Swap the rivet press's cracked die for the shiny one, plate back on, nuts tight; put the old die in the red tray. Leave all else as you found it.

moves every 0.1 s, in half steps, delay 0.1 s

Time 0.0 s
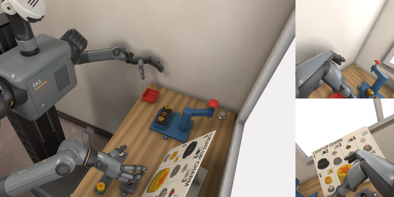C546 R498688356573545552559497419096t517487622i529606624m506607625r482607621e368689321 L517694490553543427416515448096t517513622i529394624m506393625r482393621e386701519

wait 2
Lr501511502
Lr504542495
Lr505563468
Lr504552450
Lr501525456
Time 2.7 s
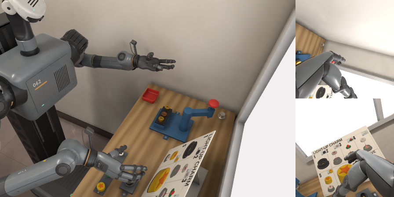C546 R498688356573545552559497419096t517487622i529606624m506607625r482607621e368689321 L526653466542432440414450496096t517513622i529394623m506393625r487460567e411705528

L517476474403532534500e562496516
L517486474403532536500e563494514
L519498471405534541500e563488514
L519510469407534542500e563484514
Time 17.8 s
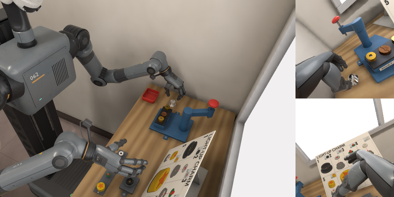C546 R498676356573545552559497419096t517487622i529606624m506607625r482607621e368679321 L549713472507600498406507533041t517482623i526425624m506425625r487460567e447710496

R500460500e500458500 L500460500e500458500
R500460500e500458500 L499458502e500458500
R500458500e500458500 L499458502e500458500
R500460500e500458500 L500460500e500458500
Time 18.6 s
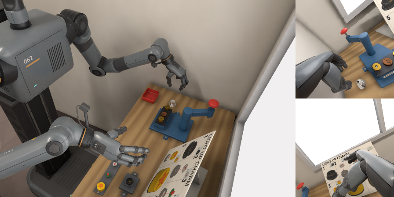C546 R498658356573545552559497419096t517487622i529606624m506607625r482607621e368661321 L549695472506600498406507533041t517482623i526425624m506425625r487460567e447692496

L498498499
R500500500
hold
hold
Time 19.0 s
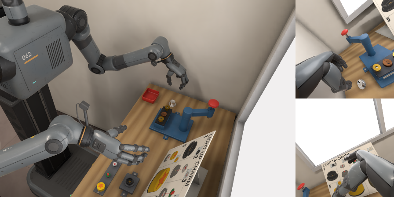C546 R498657356573545552559497419096t517487622i529606624m506607625r482607621e368659321 L549694472506600498406507533041t517482623i526425624m506425625r487460567e446689496

hold
Rr500499500
Rr502480501
Rr504448488
Rr505437458
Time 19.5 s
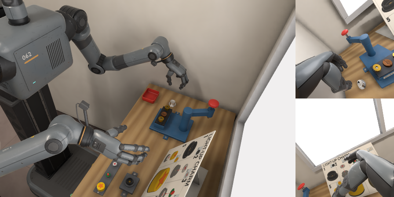C546 R498657356573545552559497419096t517487622i529606624m506607625r482602622e368659321 L549694472506600498406507533041t517482623i526425624m506425625r487460567e446689496

Rr503457448
Rr501484460
hold
Rr500500494
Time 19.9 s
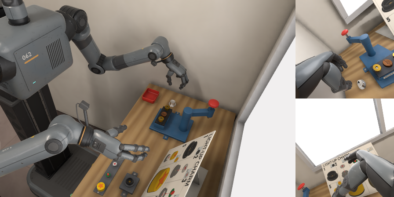C546 R498657356573545552559497419096t517487622i529606624m506607625r487540573e368659321 L549694472506600498406507533041t517482623i526425624m506425625r487460567e446689496

Rt500502501i500498501m500497500 L496500499
Rt500508502i499492501m500492500 L479508495501502503500
Rt500511502i499489501m500488500 L453520488
Rt500510501i499488500m500488500 L422532481502502505500
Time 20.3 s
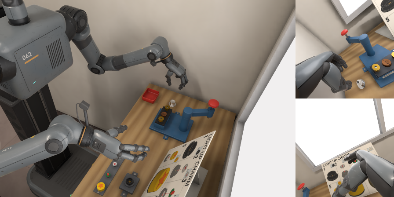C546 R498657356573545552559497419096t517490623i529603624m506604625r487540567e368659321 L547695471506600498406506534041t517482623i526425624m506425625r487460567e445689496

Rt500512500i499489500m500488500 L400540478502504505500e408506527
Rt500510500i499488500m500488500 L390542476502504507500e400496537
Rt500510500i499488500m500488500 L388544475504504508500e402484548
Rt500511500i499488500m500488500 L388546474503504510500e403480540
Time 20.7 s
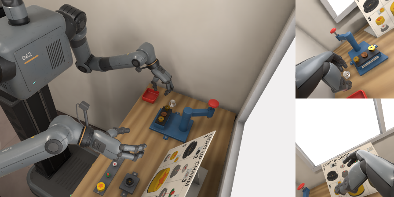C546 R498657356573545552559497419070t517503624i527589625m506590625r487540567e368659321 L530702467503600500407503536041t517482623i526425624m506425625r487460567e427691501

Rt500510500i499489500m500488500 L389546472501504509500e403476528
Rt500510500i500495500m500495500 L391544472502504507500e407470524
Rt500503500i500499500 L393544473502504507500e415462532
Rt500510498i499493499m500494498r500500499 L400540476502504507500e424460522
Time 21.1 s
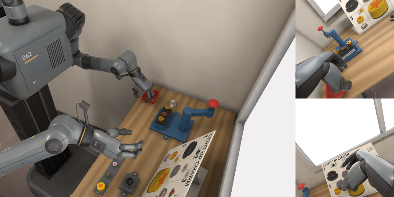C546 R498657356573545552559497419043t517515624i526575625m506575625r487540567e368659321 L506711462498600502408497539041t517482623i526425624m506425625r487460567e406685508

Rt500500499i500498500m500497500r500501500 L416534481502504507500
Rt500505500i500497500m500498500r500501500 L440524485
Rt501519496i499491498m500492498r500500498 L463516489501502504500
Rt500500501i500501500m500501500r500499500 L485508495
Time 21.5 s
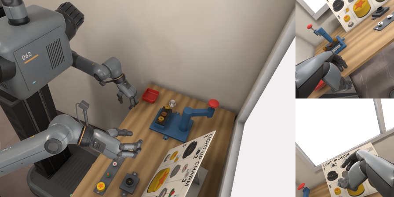C546 R498657356573545552559497419034t517521623i526571625m506572624r487541566e368659321 L485720457493600503409493541041t517482623i526425624m506425625r487460567e391678511

hold
L499500502
hold
Ri500501500
